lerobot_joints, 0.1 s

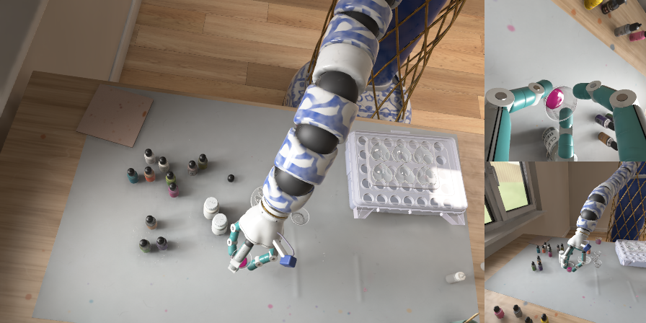R joints -22 12 24 10 25 -18 82, 898 -458 88, 50 -28 -82, -10 -96 27, 32, tips 0 -26 147, 16 10 144, -23 14 147. Torso joints 729. Camera 1065 -509 944, -42 3 -91, -11 99 9
{"j1.pos": -21.7, "j2.pos": 12.0, "j3.pos": 23.6, "j4.pos": 9.6, "j5.pos": 24.9, "j6.pos": -17.6, "j7.pos": 82.3, "grip.pos": 22, "thumb_x.pos": 0.0, "thumb_y.pos": -26.0, "thumb_z.pos": 146.5, "index_x.pos": 16.4, "index_y.pos": 9.6, "index_z.pos": 144.4, "middle_x.pos": -22.7, "middle_y.pos": 14.3, "middle_z.pos": 146.8, "t1.pos": 728.5}

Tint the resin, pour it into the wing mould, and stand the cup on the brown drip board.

{"j1.pos": -18.8, "j2.pos": 14.6, "j3.pos": 20.2, "j4.pos": 5.8, "j5.pos": 19.4, "j6.pos": -14.0, "j7.pos": 77.2, "grip.pos": 12, "thumb_x.pos": 0.0, "thumb_y.pos": -20.9, "thumb_z.pos": 144.4, "index_x.pos": 16.3, "index_y.pos": 9.6, "index_z.pos": 144.4, "middle_x.pos": -17.9, "middle_y.pos": 7.5, "middle_z.pos": 144.3, "t1.pos": 729.0}
